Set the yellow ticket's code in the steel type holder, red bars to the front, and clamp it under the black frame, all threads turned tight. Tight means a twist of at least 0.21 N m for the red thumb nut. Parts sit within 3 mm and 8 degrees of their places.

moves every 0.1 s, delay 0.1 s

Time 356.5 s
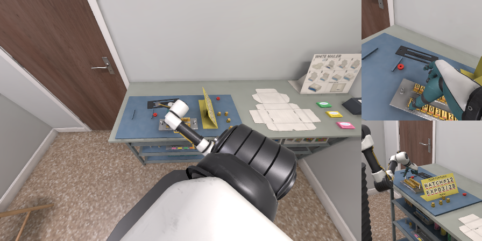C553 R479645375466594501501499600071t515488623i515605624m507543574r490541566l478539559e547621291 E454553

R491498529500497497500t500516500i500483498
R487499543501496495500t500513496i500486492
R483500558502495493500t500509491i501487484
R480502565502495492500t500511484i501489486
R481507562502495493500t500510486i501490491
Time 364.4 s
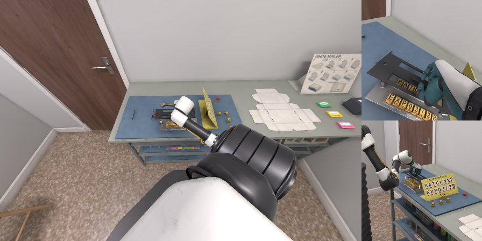C553 R492643376483598503496497600002t518535606i518558608m506545562r490542556l478542551e559616295 E454553

R507499485
R503499493499501500500
hold
hold
Rt500507497i501493497r500501500
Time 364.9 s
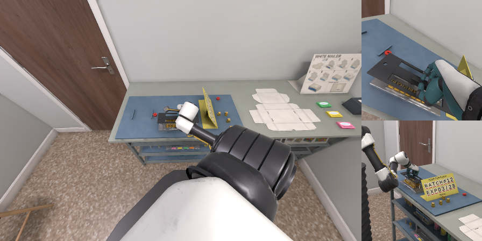C553 R496644369482598502498497600002t518535606i518558608m506545562r490542556l478542551e566613292 E454553

hold
hold
hold
hold
R497499501
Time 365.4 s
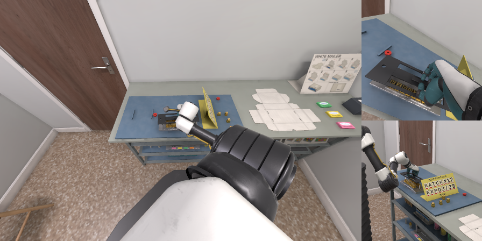C553 R496644369482598502498497600002t517535606i518558609m506545562r490543556l478542551e566613292 E454553

hold
hold
R499499499
R499499499
hold
hold
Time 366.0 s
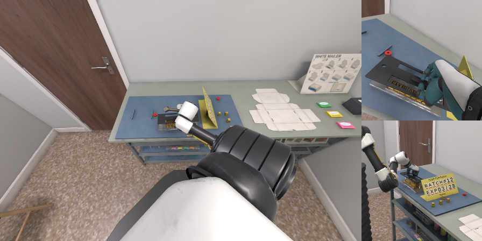C553 R496644369482598502498497600002t517535606i518557609m506545562r490543556l478542551e565614292 E454553

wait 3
R499502499501501501500
R499505500501502502500
R500509500501503502500
R499510500501503502500
R499510499
